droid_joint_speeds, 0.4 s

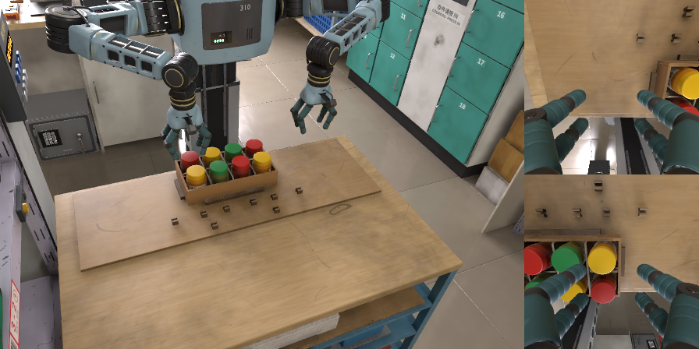R joints 113 63 -115 114 -82 82 -38, 435 -260 178, 0 1 -100, -6 -100 -1, 55, tips 19 -35 131, 19 35 131, -19 36 131, -19 -36 131. L joints 105 35 -106 103 -80 80 -28, 457 106 180, 0 0 -100, -6 -100 0, 55, tips 18 35 131, 19 -36 131, -19 -36 131, -19 36 131. Torso joints 753. Base. Camera 1296 -497 855, -67 36 -65, 43 90 5

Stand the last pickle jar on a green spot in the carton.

[0.00, 0.18, 0.01, -0.02, -0.05, 0.06, -0.18, 0.51, 0.000, 0.000, 0.000, 0.000, 0.000, 0.000, 0.000, 0.000, 0.000, 0.000, 0.000, 0.000, 0.00, 0.00, 0.00, 0.00, 0.00, 0.00, 0.00, 0.50, 0.000, 0.000, 0.000, 0.000, 0.000, 0.000, 0.000, 0.000, 0.000, 0.000, 0.000, 0.000, 0.000, 0.000, 0.000, 0.000]
